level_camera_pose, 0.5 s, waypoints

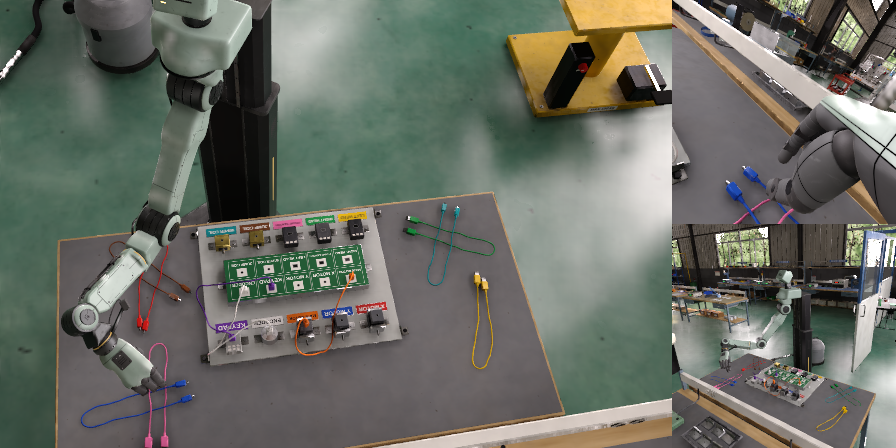R -324 1832 532, 33 94 -3, 64 -25 -73, 12, tips 19 34 149, 20 79 150, 7 52 89, -14 48 80. Base. Camera 2754, 7 87 48, 100 -8 0
R419958383533594497564475427012t500500500i500500500m500500500r500500500 B500500500

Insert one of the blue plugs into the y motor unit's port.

R418974382561578514530493405012t500499500i500500499
